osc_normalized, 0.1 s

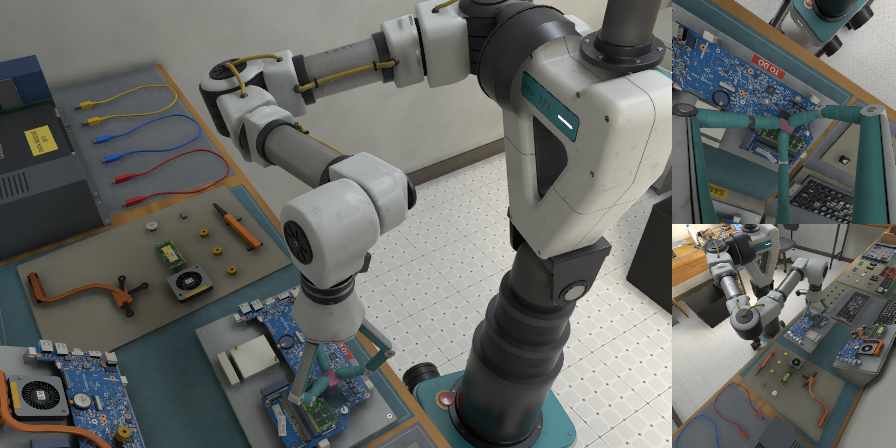R 389 94 25, 0 0 -100, -25 97 0, 12, tips 0 -11 166, 12 6 167, -11 5 167. Base. Camera 492 487 694, -20 -71 -68, -96 28 0

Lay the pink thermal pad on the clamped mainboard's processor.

[0.006, -0.002, -0.037, 0.000, 0.000, 0.028, 1.00, 0.000, 0.000, 0.000, 0.000, 0.000, 0.000, 0.000, 0.000, 0.000, 0.000, 0.000, 0.000]
